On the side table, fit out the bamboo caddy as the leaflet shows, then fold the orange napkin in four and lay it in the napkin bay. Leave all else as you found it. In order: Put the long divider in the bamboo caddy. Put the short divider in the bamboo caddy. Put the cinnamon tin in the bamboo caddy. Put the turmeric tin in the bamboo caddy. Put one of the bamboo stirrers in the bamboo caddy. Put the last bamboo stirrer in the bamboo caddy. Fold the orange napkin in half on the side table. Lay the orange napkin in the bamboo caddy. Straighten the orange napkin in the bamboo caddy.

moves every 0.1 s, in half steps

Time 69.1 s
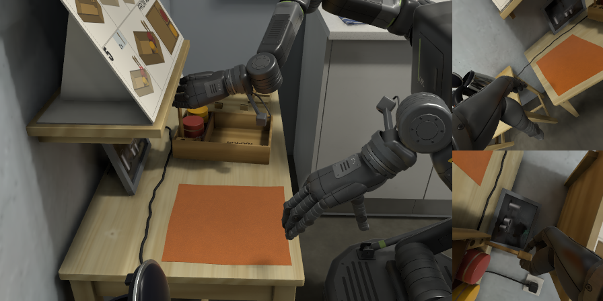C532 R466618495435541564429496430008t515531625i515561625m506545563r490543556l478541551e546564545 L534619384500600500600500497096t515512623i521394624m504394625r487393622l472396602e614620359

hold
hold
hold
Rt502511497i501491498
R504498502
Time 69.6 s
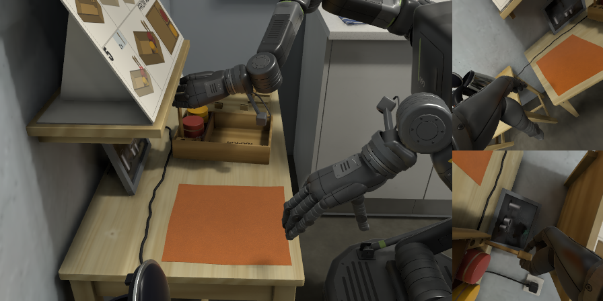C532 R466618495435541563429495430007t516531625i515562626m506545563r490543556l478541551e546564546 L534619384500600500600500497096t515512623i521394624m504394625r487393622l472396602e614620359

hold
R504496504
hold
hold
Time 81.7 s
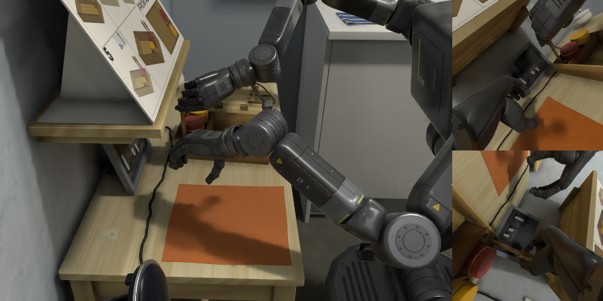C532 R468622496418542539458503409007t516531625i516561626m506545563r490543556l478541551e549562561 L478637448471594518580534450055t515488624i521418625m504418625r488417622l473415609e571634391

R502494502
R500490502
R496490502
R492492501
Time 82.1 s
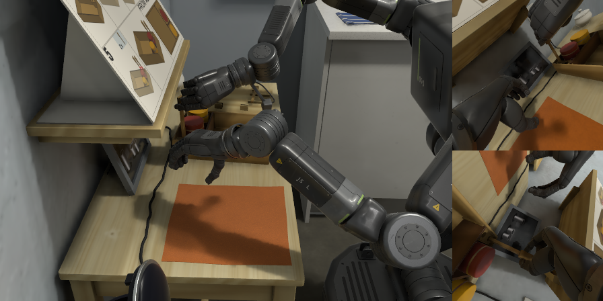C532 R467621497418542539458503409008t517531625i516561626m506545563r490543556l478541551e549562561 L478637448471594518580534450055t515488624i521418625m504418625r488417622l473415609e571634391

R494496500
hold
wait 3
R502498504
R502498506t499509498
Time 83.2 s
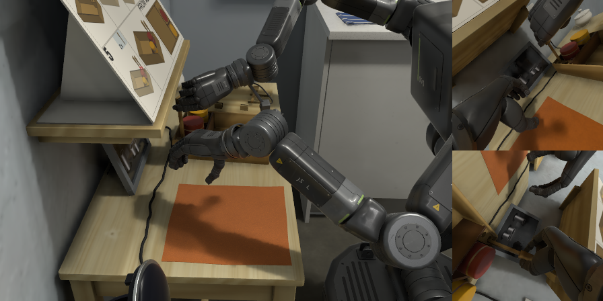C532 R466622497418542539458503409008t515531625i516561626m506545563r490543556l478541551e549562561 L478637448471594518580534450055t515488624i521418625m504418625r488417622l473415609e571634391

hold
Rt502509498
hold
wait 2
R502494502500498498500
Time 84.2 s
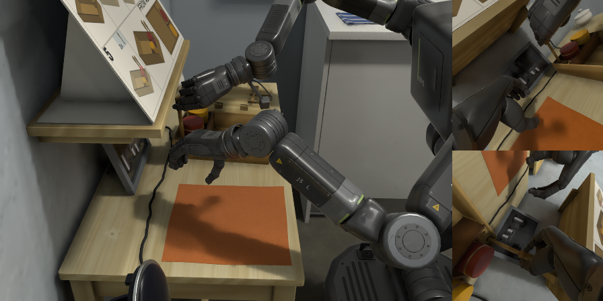C532 R466621496416542535463503407007t516531625i516561626m506545563r490543556l478541551e549562563 L478637448471594518580534450055t515488624i521418625m504418625r488417622l473415609e571634391

R498496502498482496500
R498496502498482496500
R498498502498482496500
R498498502500484496500
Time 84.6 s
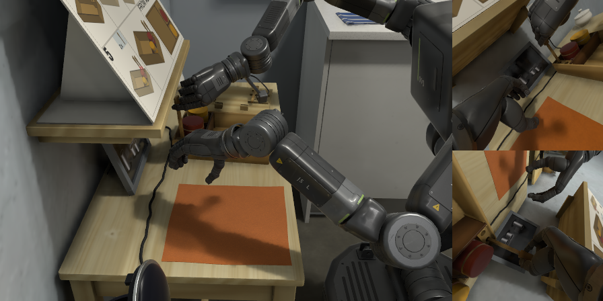C532 R465621496414545525474504403007t516531625i516561626m506545563r490543556l478541551e550561567 L478637448471594518580534450055t515488624i521418625m504418625r488417622l473415609e571634391

R498498500500482496500t500509498
R498498500500482496500
R498498502498484496500
R500500502498486496500
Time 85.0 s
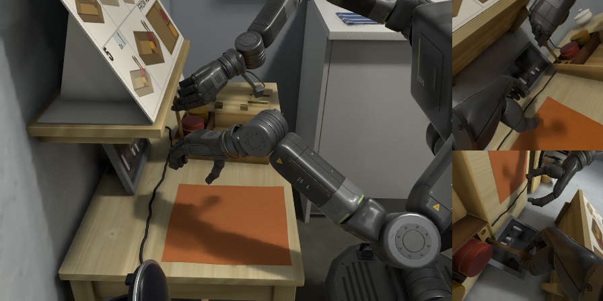C532 R464621495413547515485504401008t516531625i516561626m506545563r490543556l478541551e551561569 L478637448471594518580534450055t515488624i521418625m504418625r488417622l473415609e571634391

R500500502498488498500
R500500502500492498500
R502500502500496500500
hold
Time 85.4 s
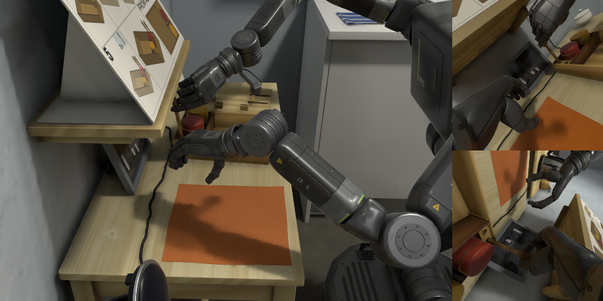C532 R464621495413549510491504400008t516531625i516561626m506545563r490543556l478541551e551561570 L478637448471594518580534450055t515488624i521418625m504418625r488417622l473415609e571634391

hold
hold
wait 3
R500496502
R498496504
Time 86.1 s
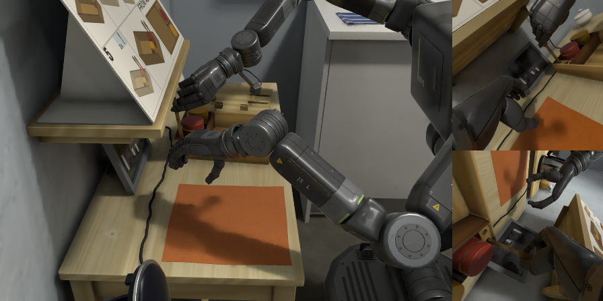C532 R464622496413549510491504400008t516531625i516561626m506545563r490543556l478541551e551561570 L478637448471594518580534450055t515488624i521418625m504418625r488417622l473415609e571634391

hold
hold
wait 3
R502502500
R504506500
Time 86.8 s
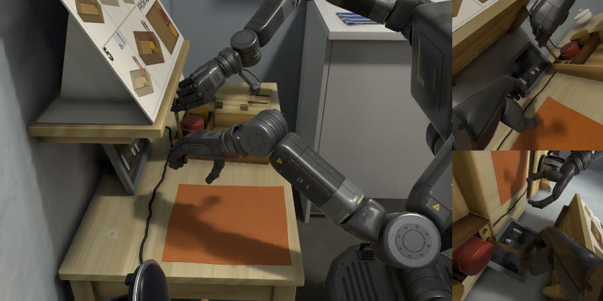C532 R464622496413549510491504400008t516531625i516561626m506545563r490543556l478541551e551561570 L478637448471594518580534450055t515488624i521418625m504418625r488417622l473415609e571634391

R504510502
R504508502
R504506502
hold
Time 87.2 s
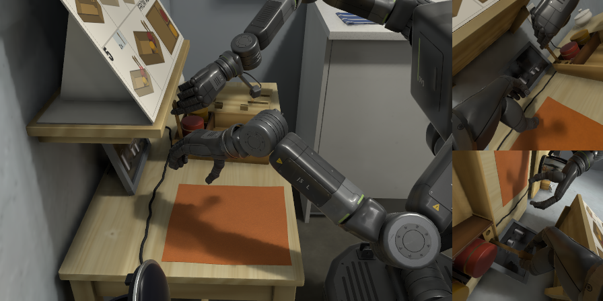C532 R464624496413549510491504400008t516531625i516561626m506545563r490543556l478541551e551563570 L478637448471594518580534450055t515488624i521418625m504418625r488417622l473415609e571634391

hold
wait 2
R508506503500500496500
R514514503501500492500
R516522503499500490500
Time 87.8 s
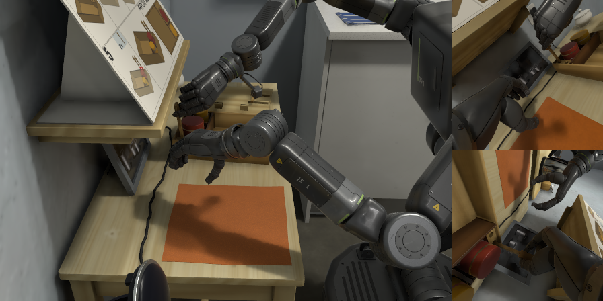C532 R465626496415551510491504400008t516531625i516561626m506545563r490543556l478541551e551563570 L478637448471594518580534450055t515488624i521418625m504418625r488417622l473415609e571634391

R514524503499500488500
R510526503499500490500
R508520501
R506514500
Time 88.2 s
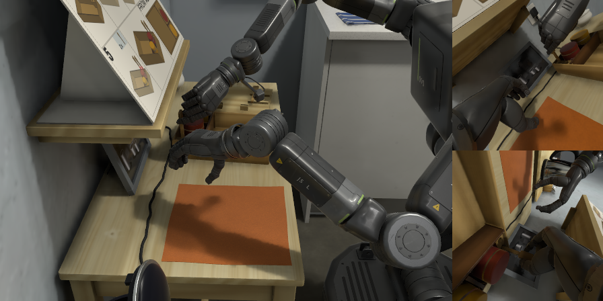C532 R467631496418556509492504400008t516531625i516561626m506545563r490543556l478541551e550564570 L478637448471594518580534450055t515488624i521418625m504418625r488417622l473415609e571634391

hold
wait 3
R502498502
R502500502t500507498i501492497
Rt500502499i500497499
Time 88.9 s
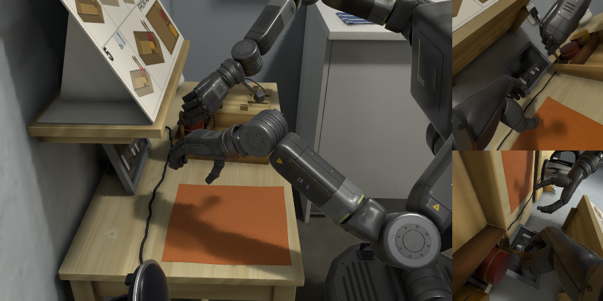C532 R467631496417556509492504400008t516531625i516561626m506545563r490543556l478541551e550564570 L478637448471594518580534450055t515488624i521418625m504418625r488417622l473415609e571634391

Rt500499500i500501500
Rt500499500i500502500
Rt500499500i500502500
Rt500498500i500502500
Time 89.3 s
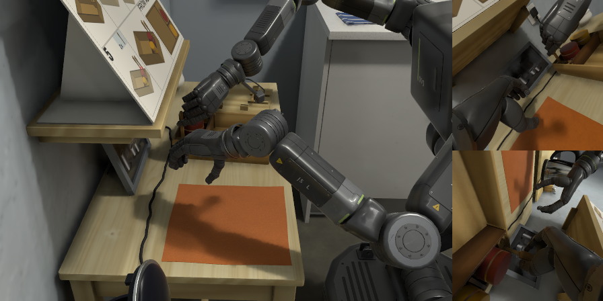C532 R467632496417556509492504400011t516529625i516564626m506545563r490543556l478541551e550565570 L478637448471594518580534450055t515488624i521418625m504418625r488417622l473415609e571634391

Rt500495500i500506500m500500502r500499501l500499501
Rt500496500m500501504r500497503l501498503
Rt500498500m500499505r500498506l501498505
Ri500501500m500500506
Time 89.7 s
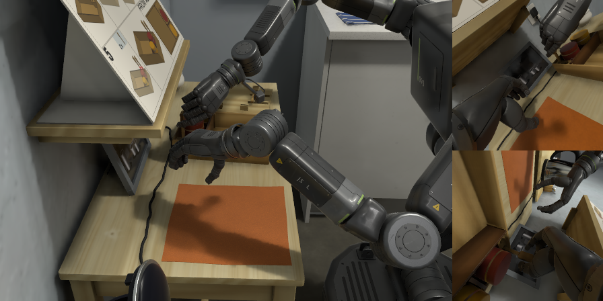C532 R467632496418556509492504400017t515525625i516569626m506545567r490540561l479539555e550565570 L478637448471594518580534450055t515488624i521418625m504418625r488417622l473415609e571634391

Rm500499505r500500503
Rr500500502l500500502
R504496500i499499500m500500502r500500502
R518486499m500500502r500500502l500500502
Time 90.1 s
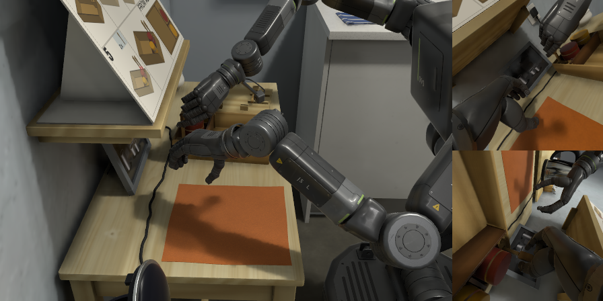C532 R467631496418556509492504400017t515525625i515569626m507545571r490540563l478539558e550565570 L478637448471594518580534450055t515488624i521418625m504418625r488417622l473415609e571634391

R536474500498502498500r500500502
R551468511492508495500r500500502l500500502
R558468528487516491500m500499501
R559474544479522487500r500500501
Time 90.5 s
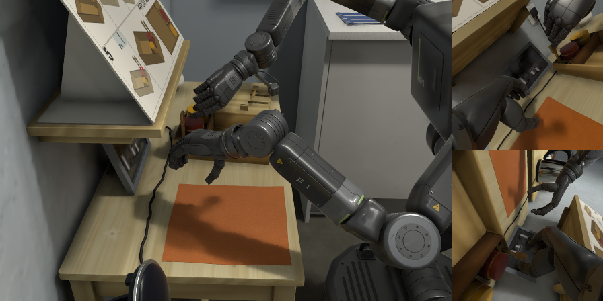C532 R477626499420559511485499401017t515525625i515569626m507544573r490540566l478539560e554561575 L478636448471594518580534450055t515488624i521418625m504418625r488417622l473415609e571634391

R555478552475526482500m500499501
R553480555473526482500
R551480555475528482500
R551482555475528482500
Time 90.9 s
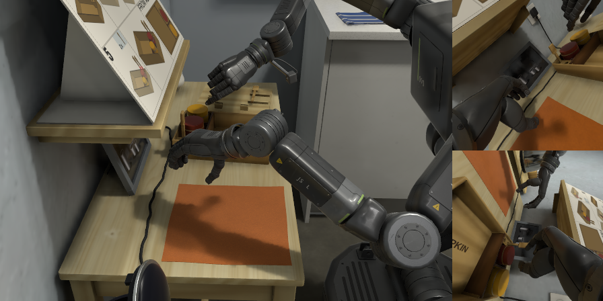C532 R487623509430570513467485407016t515525625i515569626m507543574r490540566l478539560e561560588 L478637448471594518580534450055t515488624i521418625m504418625r488417622l473415609e571634391

R548484557475528482500
R546486561473528482500
R542490563473526482500
R536498564475526482500
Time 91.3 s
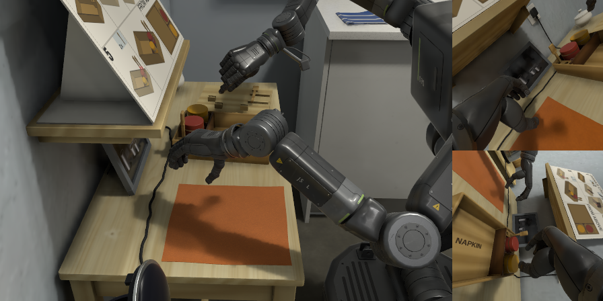C532 R496621521441580511449474418016t515525625i515569626m507543574r490540566l478539560e569562600 L478636448471594518580534450055t515488624i521418625m504418625r488417622l473415609e571634391

R532504566475528482500
R530508570475528482500
R527510572475528482500e557536554
R525510572475526482500
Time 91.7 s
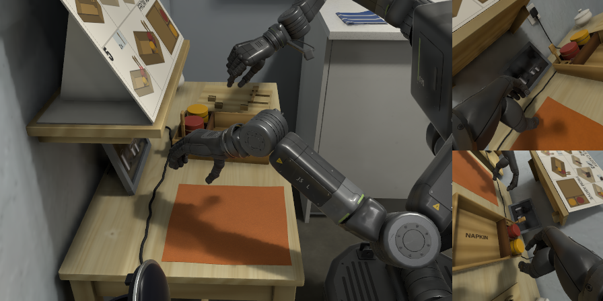C532 R501623532451587508434469432016t515525625i515569626m507543574r490540566l478539560e580567610 L478637448471594518580534450055t515488624i521418625m504418625r488417622l473415609e571634391

R525512574475528482500
R527512572473528482500
R527512572473528482500
R527510572473528482500
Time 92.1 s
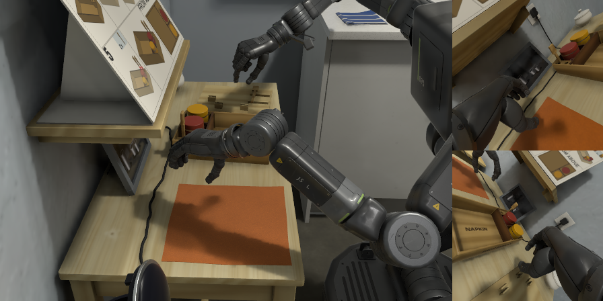C532 R506626546462593500419467451016t515525625i515569626m507543574r490540566l478539560e592573619 L478636448471594518580534450055t515488624i521418625m504418625r488417622l473415609e571634391

R525510574475528482500
R527512574475526482500
R525514574475526482500
R525514574475528482500
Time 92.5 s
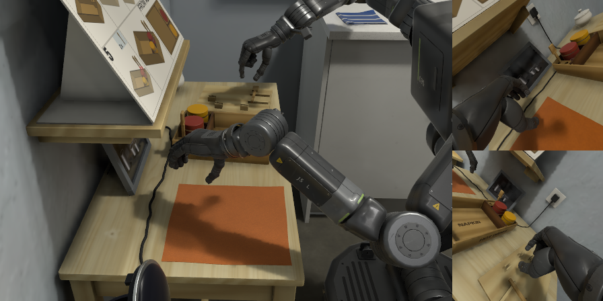C532 R511629560473596489409471472016t515525625i515569626m507543574r490540566l478539560e605578624 L478636448471594518580534450055t515488624i521418625m504418625r488417622l473415609e571634391

R521516572475528482500
R519522571475528482500
R515526571473528482500
R513530571475526482500
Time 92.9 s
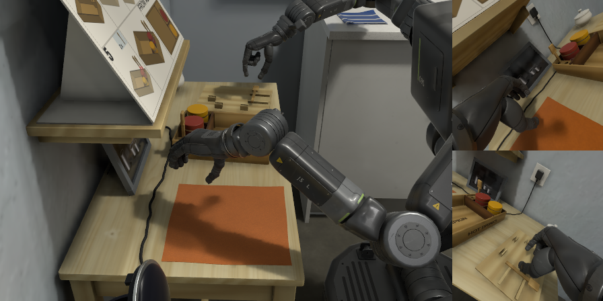C532 R515633573481595477403479494016t515525625i515569626m507543574r490540566l478539560e615583626 L478636448471594518580534450055t515488624i521418625m504418625r488417622l473415609e571634391

R511532571475526482500
R512532569475526482500
R510530563477526484500
R509524553481520487500
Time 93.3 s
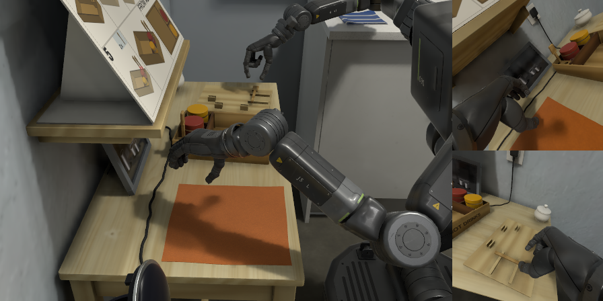C532 R517640587487592463402492515016t515525625i515569626m507543574r490540566l478539560e621586627 L478636448471594518580534450055t515488624i521418625m504418625r488417622l473415609e571634391

R506516536487514491500
R505508520492508494500
hold
hold
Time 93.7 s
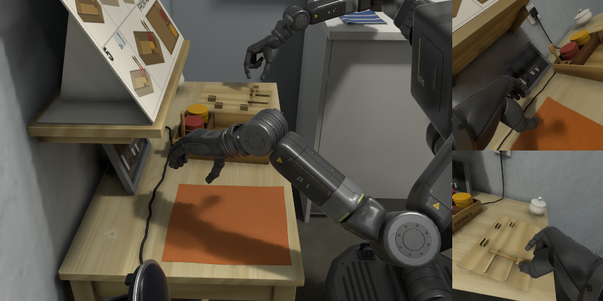C532 R518642591488590459402497520016t515525625i515569626m507543574r490540566l478539560e622586627 L478636448471594518580534450055t515488624i521418625m504418625r488417622l473415609e571634391

hold
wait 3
R500496494
hold
hold
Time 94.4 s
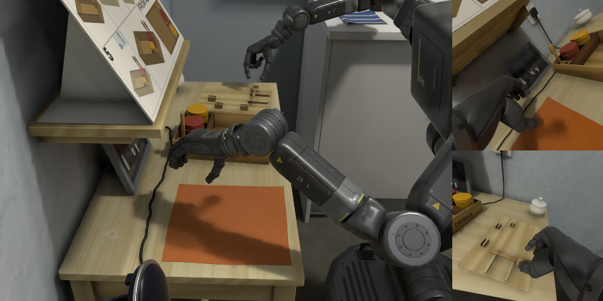C532 R518642590488590459402496520016t515525625i515569626m507543574r490540566l478539560e622586627 L478636448471594518580534450055t515488624i521418625m504418625r488417622l473415609e571634391

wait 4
R504510498
R504524500502502502500
R506538500
R504540500
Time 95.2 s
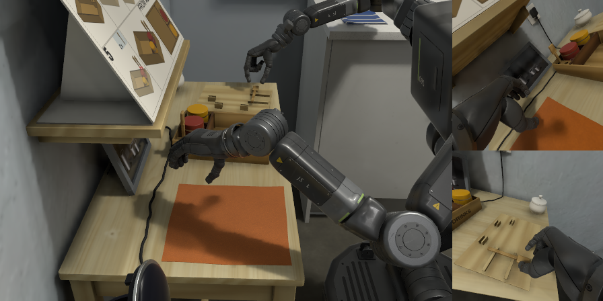C532 R518646591487591460402496521016t515525625i515569626m507543574r490540566l478539560e622586627 L478636448471594518580534450055t515488624i521418625m504418625r488417622l473415609e571634391

R502534500
R502526498t499504500i500495500
Rt500506500i501493500
R502500498t500506500i501493500
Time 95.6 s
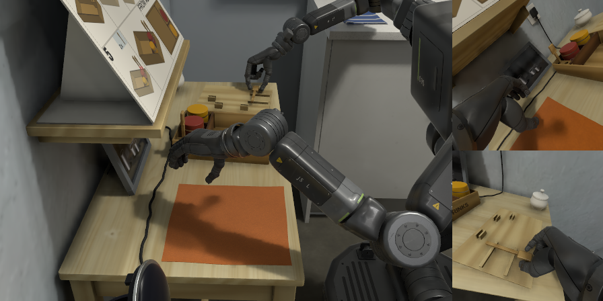C532 R518652591487591460402496521011t515528625i515565626m507543574r490540566l478539560e620586627 L478636448471594518580534450055t515488624i521418625m504418625r488417622l473415609e571634391

Rt500506500i501493500
Rt500502499i500497499
Rt500506498i501493498m500500499r500500499l501500499
Rt501510497i501490497m500500497r500500497l501500497
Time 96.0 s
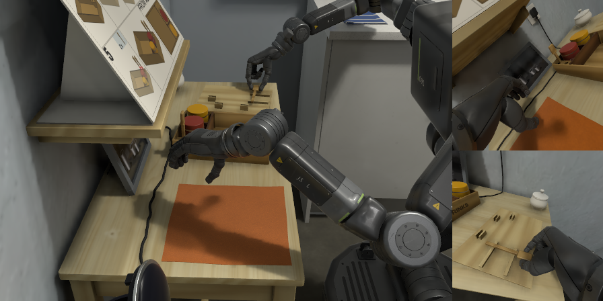C532 R518652591487591460402496521008t515530625i516561626m507543574r490540566l478539560e621586627 L478636448471594518580534450055t515488624i521418625m504418625r488417622l473415609e571634391

Ri501491497
Rt501510497i501490497m500500497r500500497l501500497
Rm500500497r500500497l501501497
Rm500500497
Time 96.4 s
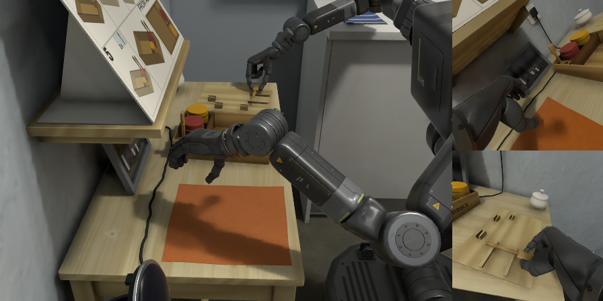C532 R518652591487591460402496521007t515530624i515561626m507544570r490540562l479539556e621586627 L478636448471594518580534450055t515488624i521418625m504418625r488417622l473415609e571634391

Rm500500497r500500497l500500498
Rm500500497l500500498
Rm500500497r500501497l500500498
R500488496502500502500
R501470490504496502500m500500497l500501499
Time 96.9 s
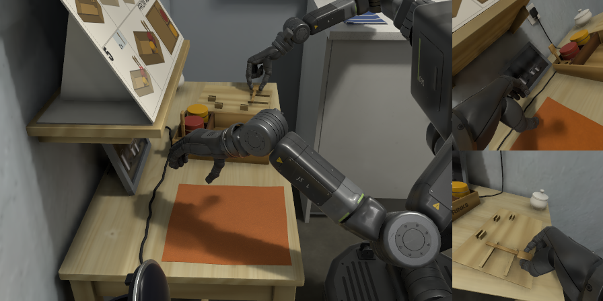C532 R518651591487591460402495521007t515531624i515561626m507544565r490541558l479540553e621586627 L478636448471594518580534450055t515488624i521418625m504418625r488417622l473415609e571634391

R495452478510492507500m500501498r499501498l500501499
R492446463517484513500
R487448451523478518500
R486448443525474520500m500501499r500502499l500501499
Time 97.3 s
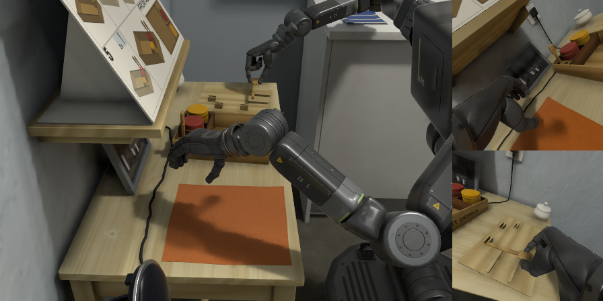C532 R517643585484593467402487511007t515531624i515561626m507545563r490542556l478541551e620586627 L478636448471594518580534450055t515488624i521418625m504418625r488417622l473415609e571634391

R486446441527474522500
R486446443527474522500
R486446441527474522500
R486450443527476522500
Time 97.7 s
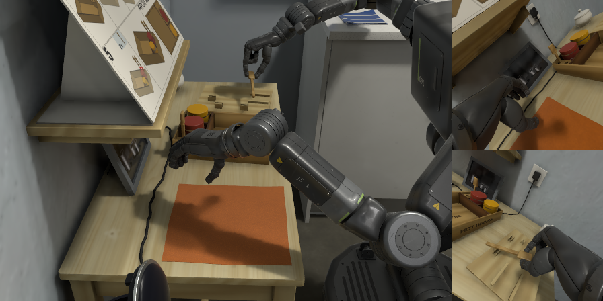C532 R513634576476595479404474493008t515531624i515561626m507545563r490543556l478542551e616584626 L478636448471594518580534450055t515488624i521418625m504418625r488417622l473415609e571634391

R486452441527476522500
R486456441527474522500e462478494
R486460437527474522500
R486466435527474522500
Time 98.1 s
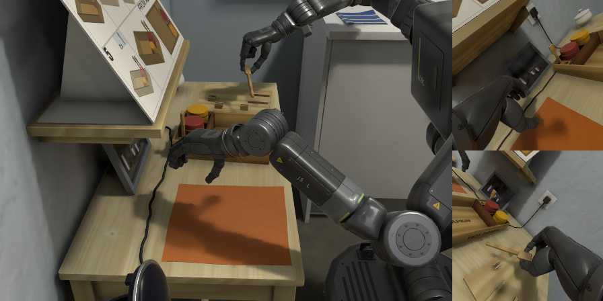C532 R509625564464593492412463470008t515531624i515561626m507545563r490543556l478542551e609581625 L478636448471594518580534450055t515488624i521418625m504418625r488417622l473415609e571634391

R484474433527474520500
R482480431527474520500
R481484429527474522500
R483488427525476522500e441484478
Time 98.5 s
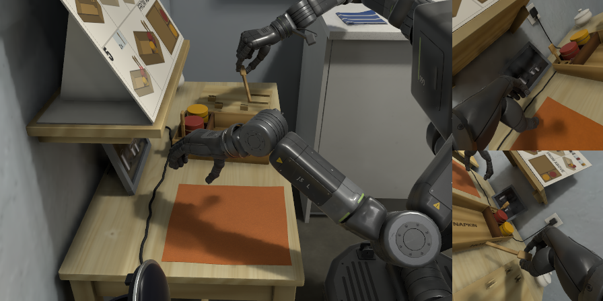C532 R505621552452588501424460449008t515531624i515561626m507545562r490543556l478542551e599578622 L478637448471594518580534450055t515488624i521418625m504418625r488417622l473415609e571634391

R483488427525476522500
R483488429527474522500
R481488429527474522500
R481488429527474522500
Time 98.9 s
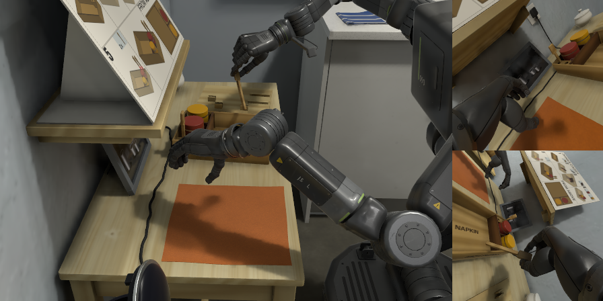C532 R501619538440580507440461430008t515531624i515561626m507545562r490543556l478542551e588575617 L478636448471594518580534450055t515488624i521418625m504418625r488417622l473415609e571634391

R481488429527476522500
R481488429527474522500
R482488431527474522500e447480458
R482488431527474522500
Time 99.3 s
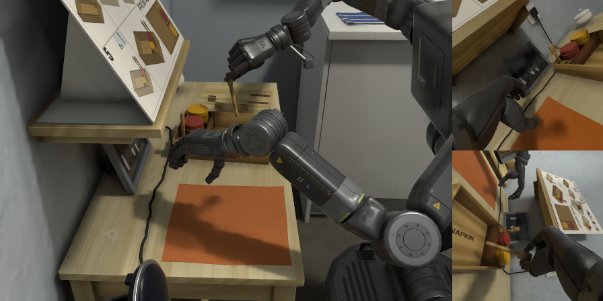C532 R497617527429570509456466417008t515531624i515561626m507545562r490543556l478542551e577573610 L478637448471594518580534450055t515488624i521418625m504418625r488417622l473415609e571634391

R482488431527474522500
R480488431527476520500
R478490430527476520500
R474490430527476520500
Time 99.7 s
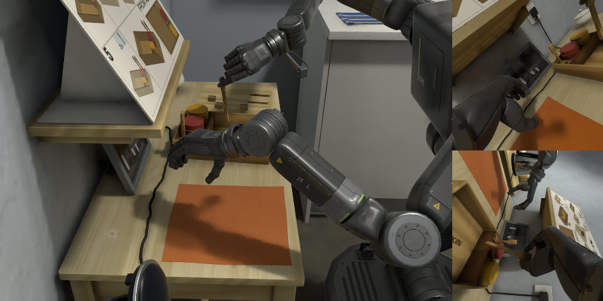C532 R492614512418557508477479405008t515531624i515561626m507545562r490543556l478542551e567569600 L478636448471594518580534450055t515488624i521418625m504418625r488417622l473415609e571634391

R464494432525478516500
R446500432524482508500
R434506438522488499500
R427512447520492493500
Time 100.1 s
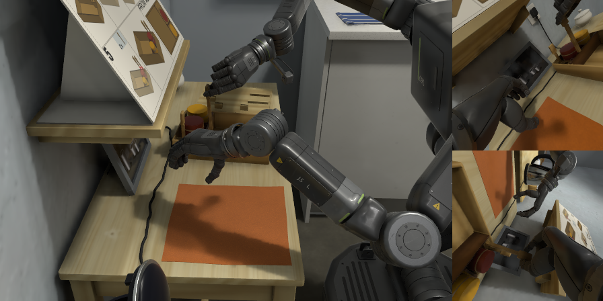C532 R482615499414551506490494401008t515531624i515561626m507545562r490543556l478542551e558562585 L478636448471594518580534450055t515488624i521418625m504418625r488417622l473415609e571634391

R436516464514496493500
R451522483
R472522496502500498500
R488514503
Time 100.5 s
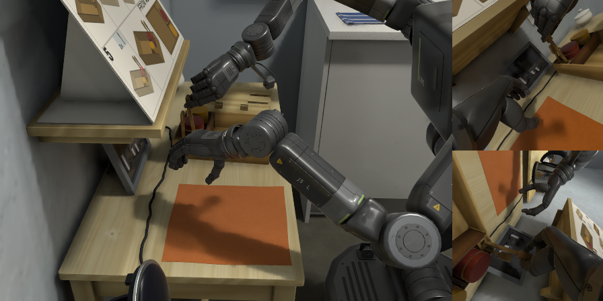C532 R472619494416553508491501400008t515531624i515561626m507545562r490543556l478542551e553559574 L478637448471594518580534450055t515488624i521418625m504418625r488417622l473415609e571634391

hold
hold
hold
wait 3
R502498504
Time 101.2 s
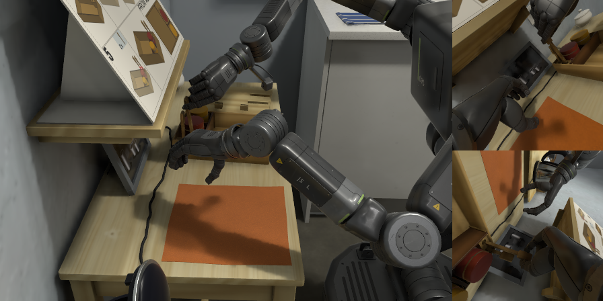C532 R471620494416553508491501400008t515531624i515561626m507545562r490543556l478542551e553560573 L478637448471594518580534450055t515488624i521418625m504418625r488417622l473415609e571634391

hold
R504498504
hold
hold
